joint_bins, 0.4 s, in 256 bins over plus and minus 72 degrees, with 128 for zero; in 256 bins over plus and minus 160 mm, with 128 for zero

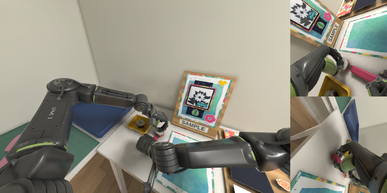R joints 96 1 -106 115 -139 57 -142, 355 161 21, 49 -3 -87, 6 100 0, 20, tips 16 29 124, 24 64 125, 6 64 125, -10 43 56, -22 42 51. L joints 110 51 -119 112 86 -38 18, 481 148 47, 1 0 -100, -70 72 0, 18, tips 16 -30 124, 24 -63 125, 6 -63 125, -10 -41 56, -22 -41 51. Torso joints 301. Base. Camera 102 44 493, 76 40 -51, 47 -88 0

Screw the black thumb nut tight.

128 128 128 128 128 128 128 15 128 128 128 128 128 128 128 128 128 128 128 128 128 128 128 107 126 153 104 179 104 31 8 128 128 128 128 128 128 128 128 128 127 127 128 128 128 128 129 128 128 128
